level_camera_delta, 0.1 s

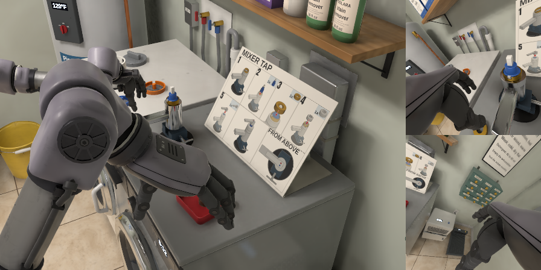R -33 418 403, 0 100 0, 99 0 15, 96, tips 15 -12 123, 26 105 124, 5 106 125, -16 106 122, -40 102 103. L -209 669 1108, 17 99 3, -16 6 -98, 59, tips 14 -10 124, 24 -84 125, 5 -84 125, -11 -40 65, -27 -38 58. Base. Camera 822, 0 59 81, 100 1 0

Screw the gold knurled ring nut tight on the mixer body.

R500500500500500500500 L467549501500512511501t500501500i500499500m500499500r500500501l500500501 B500500500
